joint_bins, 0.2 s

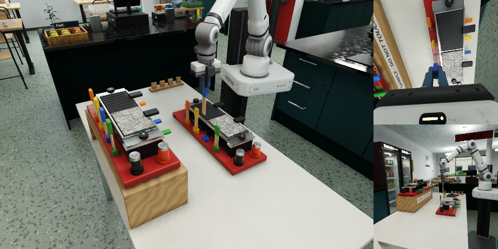R joints 53 24 104 0 53 -63, 368 -410 272, -1 0 -100, -18 98 0, 11. Torso joints 611. Base. Camera 1233 -729 719, -80 22 -56, 27 96 0

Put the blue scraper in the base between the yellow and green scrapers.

121 144 130 128 110 126 0 128 128 128 128
